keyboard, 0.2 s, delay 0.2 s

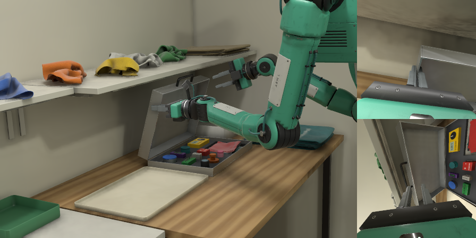R 138 275 1893, -84 32 44, 28 95 -16, 26. L -98 348 1796, -88 3 47, 47 0 88, 4. Base. Camera 585, -1 21 98, 100 4 0

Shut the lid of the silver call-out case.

L> d11 f4 s6
